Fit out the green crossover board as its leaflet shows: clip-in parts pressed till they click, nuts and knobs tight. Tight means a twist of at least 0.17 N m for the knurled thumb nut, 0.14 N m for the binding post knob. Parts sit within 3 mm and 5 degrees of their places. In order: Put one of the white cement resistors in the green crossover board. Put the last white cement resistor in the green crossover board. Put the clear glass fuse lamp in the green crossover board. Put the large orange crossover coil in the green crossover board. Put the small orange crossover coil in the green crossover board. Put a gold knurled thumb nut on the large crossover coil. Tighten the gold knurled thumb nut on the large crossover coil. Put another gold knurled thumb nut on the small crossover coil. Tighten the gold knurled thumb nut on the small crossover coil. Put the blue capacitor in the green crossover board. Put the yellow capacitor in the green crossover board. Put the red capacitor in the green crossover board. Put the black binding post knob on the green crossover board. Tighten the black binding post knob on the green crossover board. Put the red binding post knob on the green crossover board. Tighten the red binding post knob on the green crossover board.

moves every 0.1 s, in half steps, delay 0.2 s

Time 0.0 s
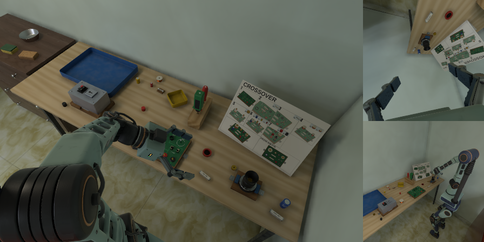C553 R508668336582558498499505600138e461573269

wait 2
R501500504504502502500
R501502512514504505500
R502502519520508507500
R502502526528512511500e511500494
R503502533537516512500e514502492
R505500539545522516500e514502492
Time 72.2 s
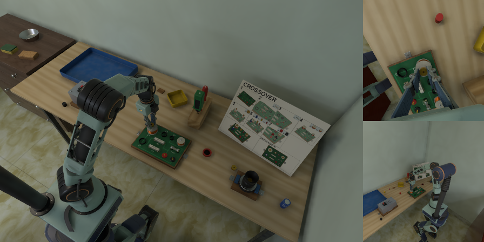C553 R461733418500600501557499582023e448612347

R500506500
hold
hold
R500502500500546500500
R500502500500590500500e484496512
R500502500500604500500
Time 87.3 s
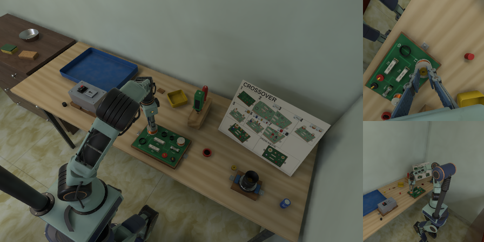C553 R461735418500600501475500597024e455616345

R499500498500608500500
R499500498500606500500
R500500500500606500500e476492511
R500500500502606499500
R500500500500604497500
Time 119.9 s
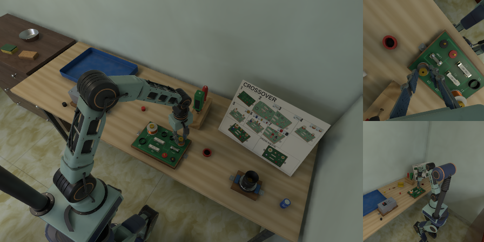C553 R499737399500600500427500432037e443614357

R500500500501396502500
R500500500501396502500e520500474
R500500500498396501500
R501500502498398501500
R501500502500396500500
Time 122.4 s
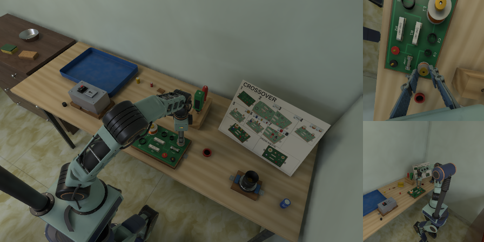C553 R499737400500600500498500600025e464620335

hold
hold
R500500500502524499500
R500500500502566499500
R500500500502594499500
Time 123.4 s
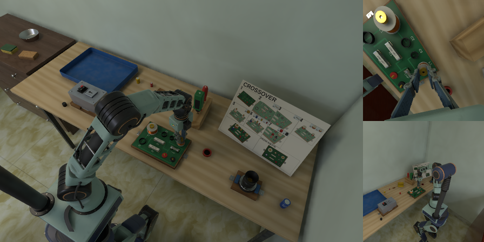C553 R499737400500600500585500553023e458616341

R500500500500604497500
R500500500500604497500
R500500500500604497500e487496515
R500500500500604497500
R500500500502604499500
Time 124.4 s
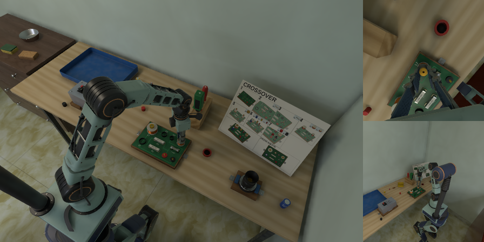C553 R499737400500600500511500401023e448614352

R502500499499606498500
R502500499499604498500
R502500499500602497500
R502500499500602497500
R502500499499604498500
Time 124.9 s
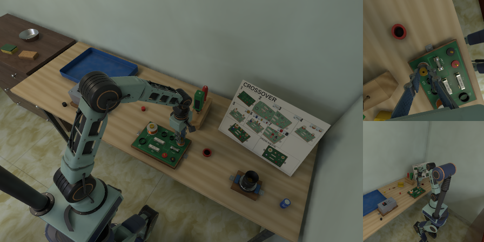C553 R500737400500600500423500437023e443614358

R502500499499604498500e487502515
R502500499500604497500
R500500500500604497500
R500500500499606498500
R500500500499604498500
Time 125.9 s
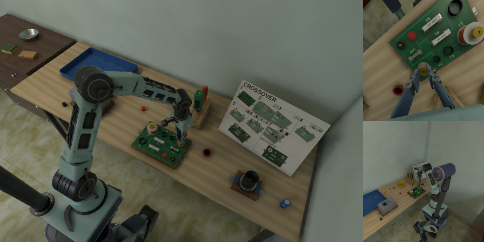C553 R500737400500600500437499577023e437616367

hold
hold
hold
R500500500500492500500
R500500500500456500500
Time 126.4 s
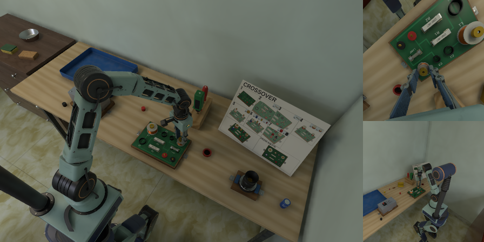C553 R500737400500600500437500577036e436616367

R499500498501416502500
R500500500500398503500
R500500500498396501500
R500500500500394500500
R499500498501394502500
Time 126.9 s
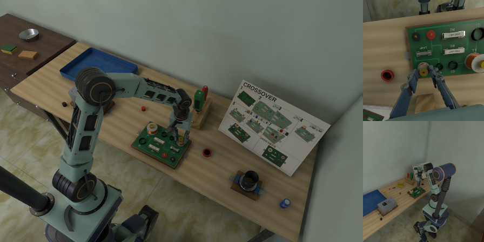C553 R500737400500600500401500515036e440615363

R500500500500396503500
R501500502498396501500e519498475
R500500500500394500500
R499498498501394502500
R500500500500396503500
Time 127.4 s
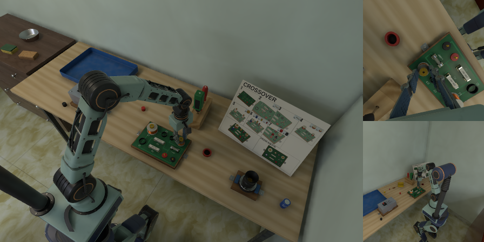C553 R500737400500600500434500425036e444614357

R501500502498396501500
R500500500500398500500
R499500498500396500500
R500500500498396501500
R501500502498396501500
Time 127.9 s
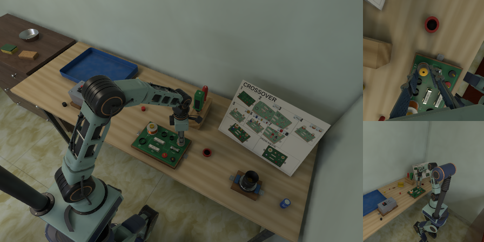C553 R499737399500600500528500404036e448614351

R500500500500394503500
R499500498500396503500e523504474
R500500500500396500500
R500500500500396500500
R500500500498396501500
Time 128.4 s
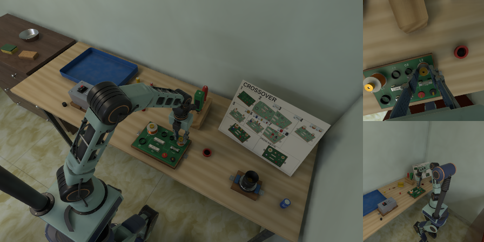C553 R500737400500600500596500472036e453615346

R502500499498394501500
R500500500500396503500
R500500500500396503500
R500500500500394500500
R500500500500396500500e525510473
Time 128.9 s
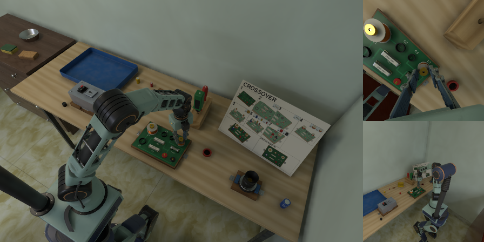C553 R500737400500600500575500566036e459617340

R500502500498396501500
R502502499498404501500
R498500501501440502500
hold
R500500500500498500500
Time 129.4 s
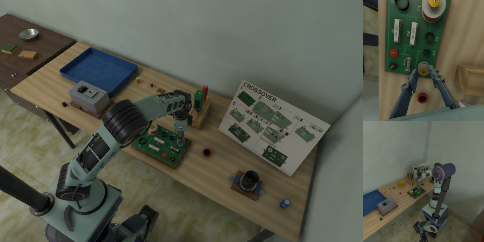C553 R499737399500600500502500600036e464619335

R500500500500500500464
hold
hold
hold
hold
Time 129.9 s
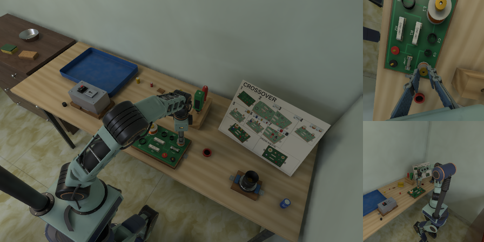C553 R499737400500600500498500600024e464619334

hold
R500500500500508500500
R500500500500546500500
R500502500500584500500
R500502500499600498500
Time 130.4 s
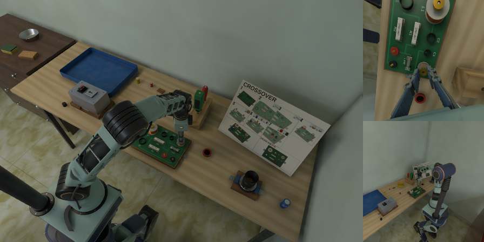C553 R499737400500600500513500599024e463619335

R500502500499602498500
R500502500500606497500
R500502500500606497500
R500502500502604499500
R500502500502604499500
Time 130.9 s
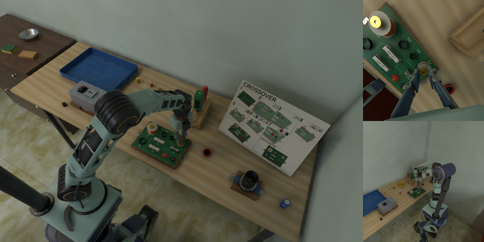C553 R499737400500600500590500544024e457616342

R500502500499602498500
R500502500499604498500e485498517
R500502500500604497500
R500502500500606497500
R500502500499604498500
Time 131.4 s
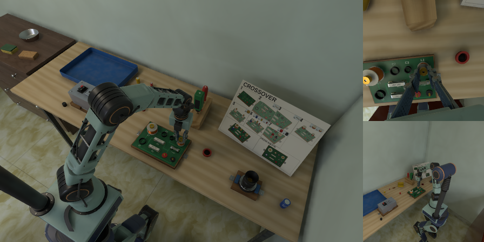C553 R499737400500600500590500456024e453615346

R500502500499606498500
R502502499499602498500
R502502499499604498500
R502502499499604498500
R502502499500604497500
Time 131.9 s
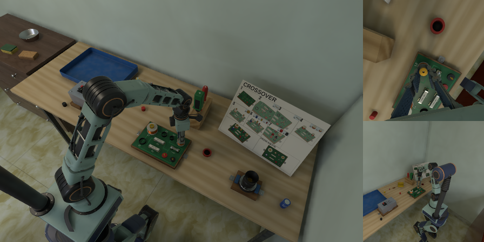C553 R499737400499600500502500400024e448614353

R502502499500602497500
R502502499499604498500
R502502499499606498500
R502502499499604498500e488502517
R502502499500604497500
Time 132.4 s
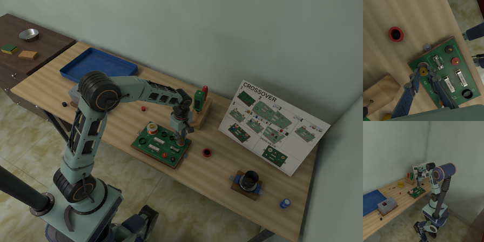C553 R500737400500600500417500445024e443615359

R502502499500606497500
R500502500500604497500
R500502500499604498500
R500502500499606498500
R500502500499598498500
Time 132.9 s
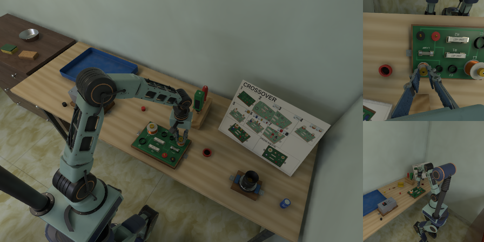C553 R500737400499600500408499540024e439616364

R500502500499560498500
R500502500499520498500
hold
hold
R500502500499498498512
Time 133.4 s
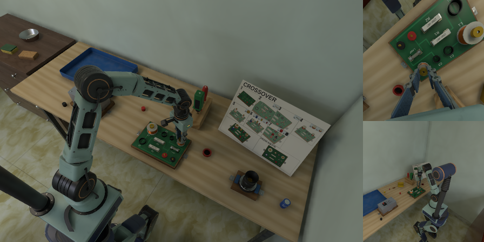C553 R500737400500600500437499578024e436616367

hold
hold
R500500500500500500500
R500500500500494500500
R500500500500456500500
R500500500500416500500
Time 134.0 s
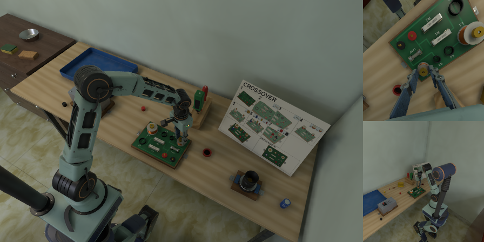C553 R500738400500600500436500577036e436616367

R500498500498398501500
R500498500498396501500
R500500500500396503500e524494472
R500500500501396502500
R502500499501396502500
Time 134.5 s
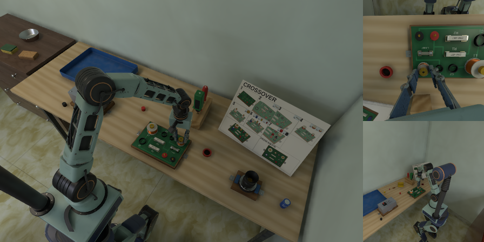C553 R500737400500600499400500505036e441615362

R500500500498396501500
R500500500498398501500
R500500500501396502500
R500500500501394502500
R500500500498396501500
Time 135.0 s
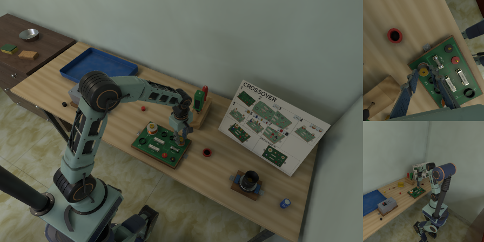C553 R500737400500600500442500419036e445614356

R500500500498396501500
R500500500500396503500
R500500500501398502500
R500500500500396500500
R500500500500394500500e520504477
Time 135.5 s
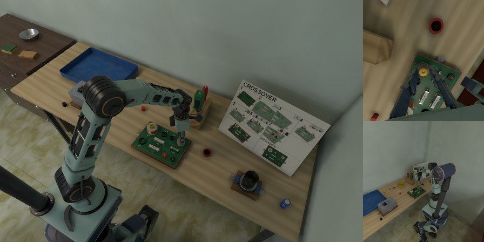C553 R500737400500600500537500407036e449614351

R500500500498396501500
R502500499498396501500
R500500500498398501500
R500500500500396503500
R500500500500396503500
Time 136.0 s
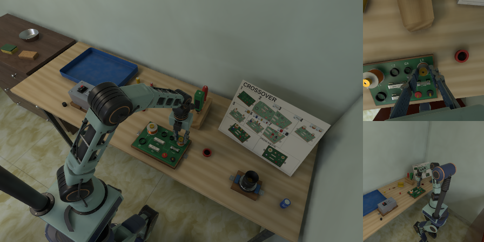C553 R500737400500600500598500482036e454615345

R500500500500394500500
R500500500500396500500e522508473
R499500498498396501500
R500502500500396503500
R498500501501396502500
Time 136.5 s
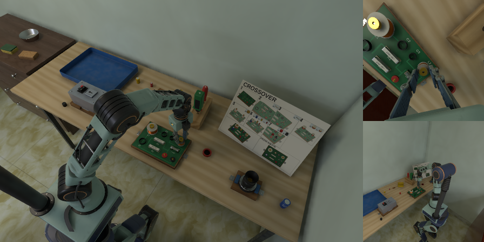C553 R500737400500600500568500573036e460617339

R500500500500404500500
R500500500500440500500
R500500500500480500500
R500500500
R500500500500500500464
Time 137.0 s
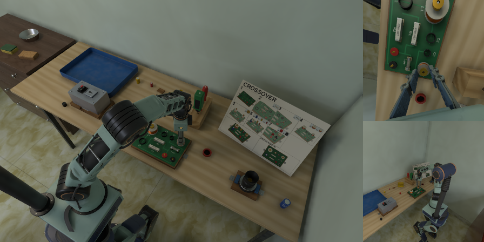C553 R500737400500600500498500600036e464619334

hold
hold
hold
hold
hold
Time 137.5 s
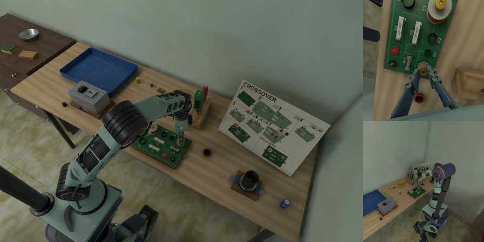C553 R499737400500600500498500600024e464619334

R500500500500508500500
R499500498500546500500
R499500498500584500500
R500500500500600500500
R500500500500604500500
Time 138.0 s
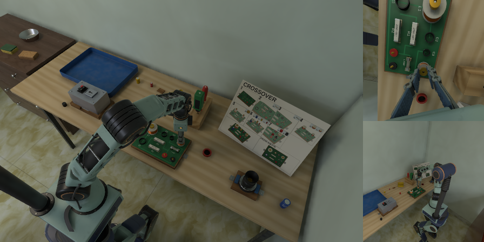C553 R500737400500600500522500598024e462618337

R500500500500606497500
R500500500500606497500
R500500500502604499500
R500500500502604499500e485494517
R500500500499604498500
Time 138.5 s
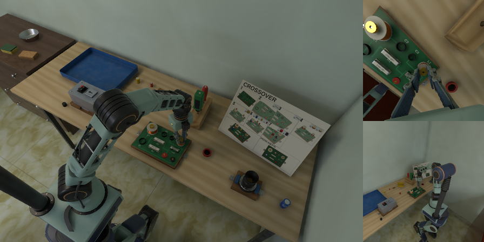C553 R499737400500600500594500534024e456616343

R500500500499606498500
R500500500500604497500
R500500500500604497500
R500500500500604497500
R500500500499604498500
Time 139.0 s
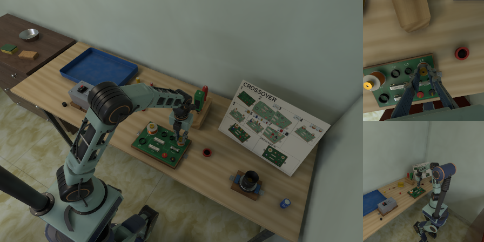C553 R499737400500600500580501439024e451614349

R502500499499606498500
R502502499499604498500
R502502499500604497500
R502502499500604497500e487500515
R502502499499606498500
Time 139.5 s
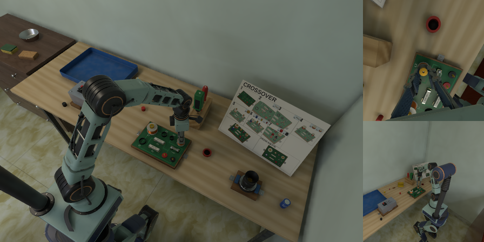C553 R499737400499600500492500400024e446614354

R502502499500604500500
R502502499499602498500
R502502499499606498500
R502502499499606498500
R502502499500604497500
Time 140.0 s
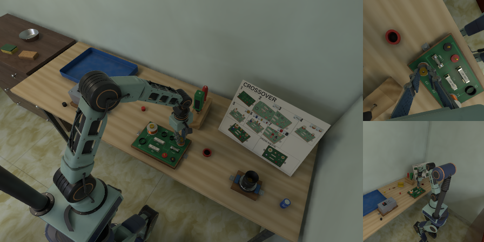C553 R500737400500600500417500444024e443614359

R502502499500604497500
R500502500499606498500
R500502500499604498500e485506519
R500502500499596498500
R500502500499560498500
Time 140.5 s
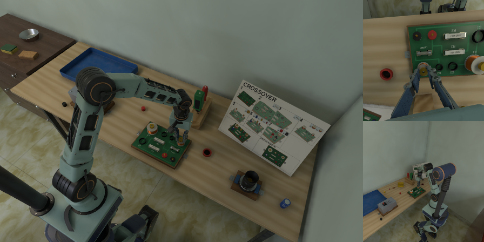C553 R500738400499600500413499549024e438616366

R500502500499522498500
hold
hold
R500502500499500498512
hold
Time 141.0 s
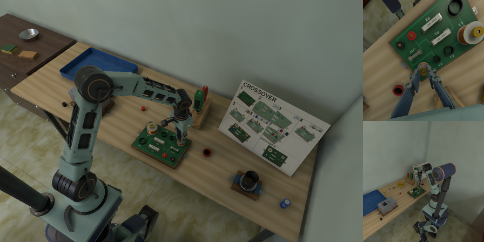C553 R500738400500600500437500578024e437617367

hold
hold
R500498500500492500500
R500498500500454500500
R500500500501416502500
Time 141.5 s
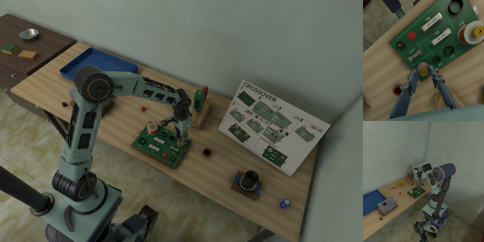C553 R500738400500600500437500578036e436617367

R500500500500398503500
R500500500498394501500
R500500500500396500500
R499500498501396502500
R500500500500396503500
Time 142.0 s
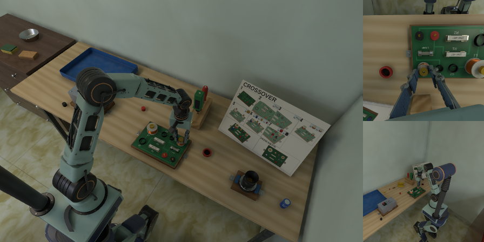C553 R500738400500600500400500505036e441615362

R500500500498398501500
R500500500500394500500
R500500500501394502500e520496474
R500500500500396503500
R500500500498396501500
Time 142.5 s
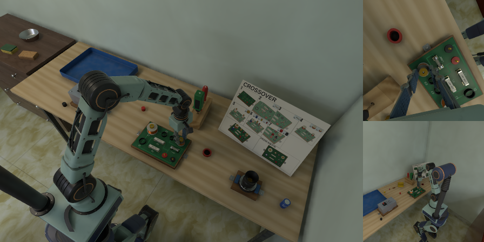C553 R500738400500600500443500418036e445614356

R500500500500396500500
R500500500500396500500
R500500500498398501500
R500500500500398503500
R502500499500396503500
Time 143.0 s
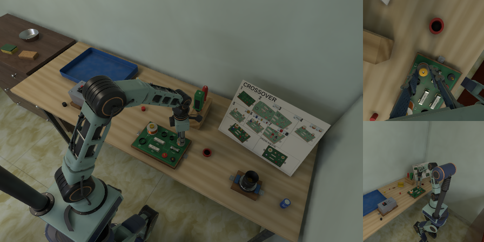C553 R500737400501600500538500407036e449614351

R502500499500396500500e520504474
R500500500500396500500
R500500500498396501500
R498500501498396501500
R500500500498396501500
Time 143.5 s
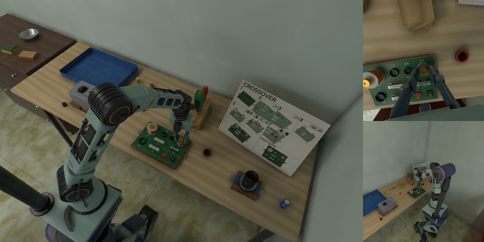C553 R500737399500600500596500472036e454615346

R499500498500396503500
R500500500501396502500
R500500500500394500500
R500500500498396501500e525512473
R500500500498398501500
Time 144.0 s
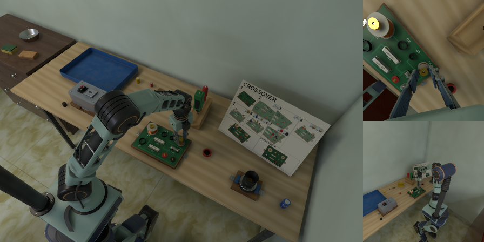C553 R499737400500600500568500573036e460617339

R502500499501404502500
R498500501500440500500
R500500500500480500500
hold
R500500500500500500464
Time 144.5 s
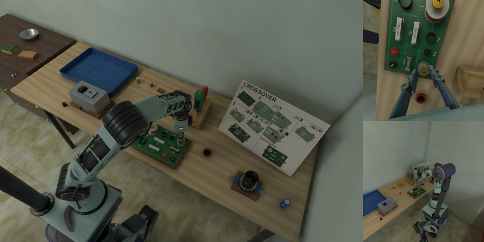C553 R499737399500600500498500600036e464620334

hold
hold
hold
hold
hold
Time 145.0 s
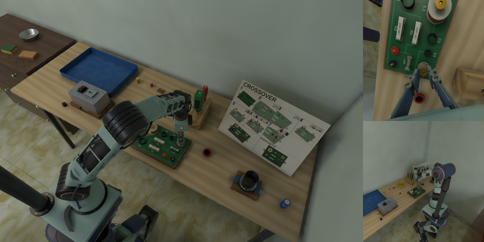C553 R499737400500600500498500600024e464620334

R502500499500508500500
R502500499500544500500
R500502500500580500500
R500502500500596500500
R502502499502600499500
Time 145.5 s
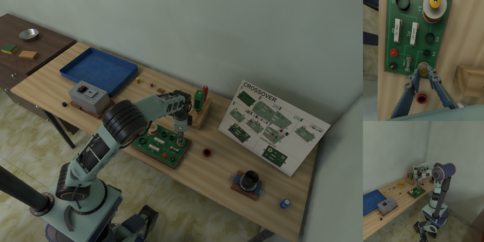C553 R499737400500600500521500598023e462619337

R502502499500598497500
R500502500499600498500
R500502500499600498500
R500502500500600497500
R502502499500600497500
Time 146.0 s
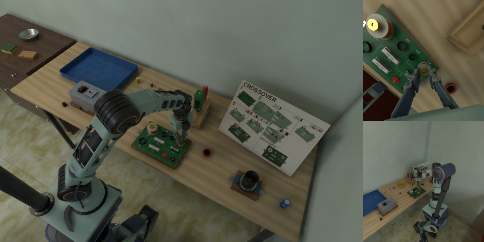C553 R499737400500600500592500539023e457616343

R502502499500600500500
R502502499500600500500e487496515
R500502500499600498500
R500502500500600497500
R500502500500600497500
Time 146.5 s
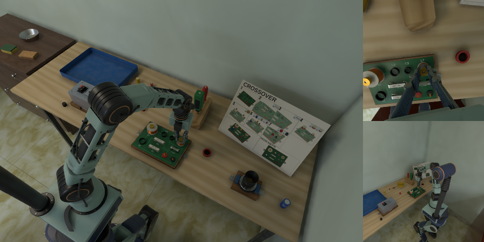C553 R500737400499600500585501448023e452615348

R500502500499598498500
R500502500499600498500
R500502500499598498500
R500502500499598498500
R500502500500600500500e488502514
